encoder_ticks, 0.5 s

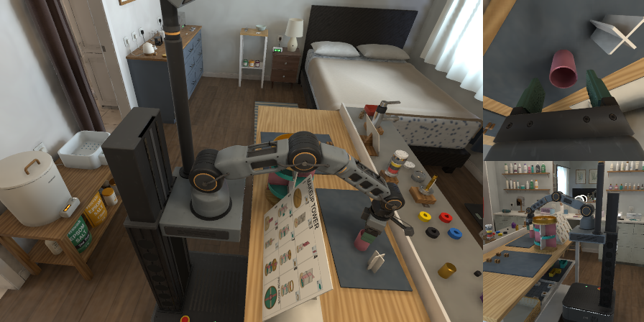R joints 3 62 60 0 59 24, 657 -26 108, 0 0 -100, -45 -89 0, 72. Torso joints 579. Base. Camera 196 -631 900, -4 77 -64, 100 7 3
2077,2748,2731,2050,2714,2324,72,579,0,0,2048

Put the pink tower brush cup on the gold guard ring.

2076,2798,2717,2050,2678,2322,72,579,0,0,2048
